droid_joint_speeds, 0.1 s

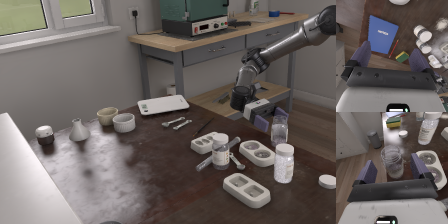R joints 11 60 -33 112 135 -49 92, 394 -216 841, 8 98 -21, 100 -9 0, 83. L joints 89 51 -79 77 87 -95 -137, 615 389 1006, 7 -4 -100, 30 -95 6, 94. Torso joints 342. Base. Camera 1231 409 1345, -50 -77 -40, -81 58 -9

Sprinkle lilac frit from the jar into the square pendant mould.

[0.13, -0.17, -0.18, 0.01, -0.22, 0.13, 0.15, 0.12, 0.00, 0.00, 0.00, 0.00, 0.00, 0.00, 0.00, 0.00, 0.000, 0.000, 0.000, 0.00]
